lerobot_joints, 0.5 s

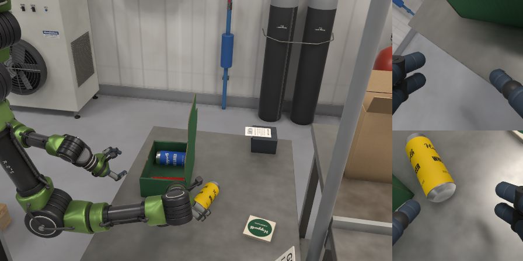R joints 22 9 93 67 -100 54, 595 -237 123, 58 37 -73, 30 -93 -23, 75, tips 0 -47 146, 12 45 147, -12 45 147. L joints -44 -24 116 -27 -61 116, 411 134 70, 70 54 -46, 16 -75 -64, 64, tips 0 41 145, 12 -40 147, -12 -40 146. Torso joints 640. Base. Camera 279 -1070 943, 30 80 -52, 94 -34 1
{"right_j1.pos": 21.9, "right_j2.pos": 8.8, "right_j3.pos": 93.0, "right_j4.pos": 67.3, "right_j5.pos": -100.2, "right_j6.pos": 53.6, "right_grip.pos": 60, "right_thumb_x.pos": 0.0, "right_thumb_y.pos": -46.9, "right_thumb_z.pos": 145.5, "right_index_x.pos": 11.5, "right_index_y.pos": 45.3, "right_index_z.pos": 146.9, "right_middle_x.pos": -11.5, "right_middle_y.pos": 45.3, "right_middle_z.pos": 146.9, "left_j1.pos": -43.8, "left_j2.pos": -24.3, "left_j3.pos": 116.3, "left_j4.pos": -26.7, "left_j5.pos": -61.2, "left_j6.pos": 116.5, "left_grip.pos": 51, "left_thumb_x.pos": 0.0, "left_thumb_y.pos": 41.2, "left_thumb_z.pos": 145.0, "left_index_x.pos": 11.5, "left_index_y.pos": -39.7, "left_index_z.pos": 146.5, "left_middle_x.pos": -11.5, "left_middle_y.pos": -39.9, "left_middle_z.pos": 146.5, "t1.pos": 639.6, "forward.pos": 0.0, "left.pos": 0.0, "turn_left.pos": 0.0}

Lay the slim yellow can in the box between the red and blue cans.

{"right_j1.pos": 17.4, "right_j2.pos": 18.2, "right_j3.pos": 71.3, "right_j4.pos": 66.2, "right_j5.pos": -106.7, "right_j6.pos": 23.9, "right_grip.pos": 60, "right_thumb_x.pos": 0.0, "right_thumb_y.pos": -47.2, "right_thumb_z.pos": 145.9, "right_index_x.pos": 11.5, "right_index_y.pos": 45.6, "right_index_z.pos": 147.0, "right_middle_x.pos": -11.5, "right_middle_y.pos": 45.6, "right_middle_z.pos": 146.9, "left_j1.pos": -43.9, "left_j2.pos": -24.4, "left_j3.pos": 116.4, "left_j4.pos": -26.9, "left_j5.pos": -61.2, "left_j6.pos": 116.7, "left_grip.pos": 51, "left_thumb_x.pos": 0.0, "left_thumb_y.pos": 41.4, "left_thumb_z.pos": 145.1, "left_index_x.pos": 11.5, "left_index_y.pos": -40.5, "left_index_z.pos": 146.5, "left_middle_x.pos": -11.5, "left_middle_y.pos": -40.0, "left_middle_z.pos": 146.5, "t1.pos": 639.6, "forward.pos": 0.0, "left.pos": -0.1, "turn_left.pos": 0.0}
